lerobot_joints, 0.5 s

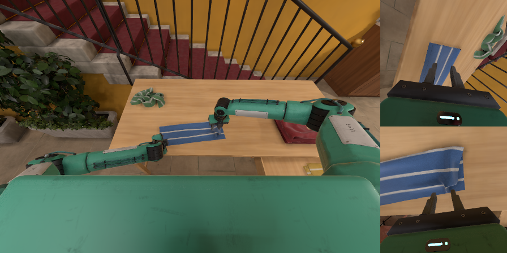R joints 68 36 -100 95 68 -69 -121, 555 -163 916, 2 0 -100, 11 -99 0, 37. L joints 32 43 -82 118 -4 -76 12, 475 169 902, 65 4 -76, 72 29 63, 34. Torso joints 830. Base. Head 0 57. Camera 126 0 1607, 54 0 -84, 0 -100 0
{"right_j1.pos": 68.5, "right_j2.pos": 35.6, "right_j3.pos": -100.4, "right_j4.pos": 94.9, "right_j5.pos": 67.8, "right_j6.pos": -68.8, "right_j7.pos": -120.8, "right_grip.pos": 33, "left_j1.pos": 32.1, "left_j2.pos": 43.3, "left_j3.pos": -82.0, "left_j4.pos": 118.0, "left_j5.pos": -3.5, "left_j6.pos": -76.4, "left_j7.pos": 11.8, "left_grip.pos": 31, "t1.pos": 829.7, "forward.pos": 0.0, "left.pos": 0.0, "turn_left.pos": 0.0, "pan.pos": 0.1, "tilt.pos": 57.4}

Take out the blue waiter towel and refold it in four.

{"right_j1.pos": 70.0, "right_j2.pos": 30.1, "right_j3.pos": -98.4, "right_j4.pos": 87.8, "right_j5.pos": 73.9, "right_j6.pos": -72.5, "right_j7.pos": -124.6, "right_grip.pos": 37, "left_j1.pos": 31.1, "left_j2.pos": 38.0, "left_j3.pos": -74.2, "left_j4.pos": 118.7, "left_j5.pos": 6.6, "left_j6.pos": -84.6, "left_j7.pos": 20.4, "left_grip.pos": 35, "t1.pos": 829.8, "forward.pos": 0.0, "left.pos": 0.0, "turn_left.pos": 0.0, "pan.pos": 0.1, "tilt.pos": 57.3}
